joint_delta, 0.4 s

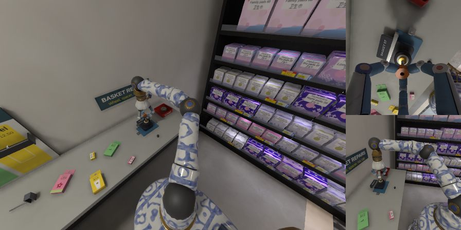R joints 63 62 87 79 -63 92 -157, 550 -193 115, 1 -1 -100, -99 12 -1, 21, tips 0 -20 132, 15 8 132, -15 8 132. Torso joints 479. Base. Camera -1 91 651, 53 -53 -66, -71 -71 0

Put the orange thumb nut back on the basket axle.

R501503497505498494502485t500507496i489493492m511494492 B500500500
